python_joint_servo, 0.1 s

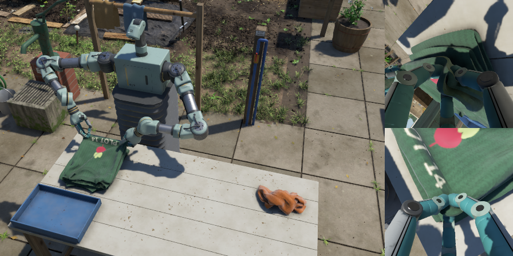R joints 77 80 -103 135 -119 45 -77, 361 -246 92, 28 50 -82, 56 -78 -29, 1, tips 0 -6 146, 5 2 147, -13 7 147. L joints 65 38 -88 126 -127 59 159, 359 -17 87, -1 -65 -76, 4 76 -65, 7, tips 0 9 146, 11 -8 146, -8 -9 148. Torso joints 378. Base. Camera 1624 730 1523, -71 -19 -68, -27 96 1
right.servo_j([1.343, 1.400, -1.797, 2.351, -2.075, 0.782, -1.339])
right.gripper.move(0.001)
right.move_thumb(0.000, -0.006, 0.146)
right.move_index(0.005, 0.002, 0.147)
right.move_middle(-0.013, 0.007, 0.147)
left.servo_j([1.137, 0.657, -1.534, 2.204, -2.222, 1.022, 2.777])
left.gripper.move(0.007)
left.move_thumb(0.000, 0.009, 0.146)
left.move_index(0.011, -0.008, 0.146)
left.move_middle(-0.008, -0.009, 0.148)
torso.move(0.378)
base.move(0.000, 0.000, 0.000)

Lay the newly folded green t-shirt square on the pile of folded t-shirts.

right.servo_j([1.338, 1.416, -1.804, 2.335, -2.036, 0.766, -1.394])
right.gripper.move(0.047)
right.move_thumb(0.000, 0.025, 0.122)
right.move_index(-0.033, -0.019, 0.106)
right.move_middle(0.026, -0.015, 0.110)
left.servo_j([1.129, 0.643, -1.535, 2.208, -2.249, 1.030, 2.799])
left.gripper.move(0.042)
left.move_thumb(0.000, -0.024, 0.122)
left.move_index(-0.025, 0.014, 0.111)
left.move_middle(0.031, 0.017, 0.107)
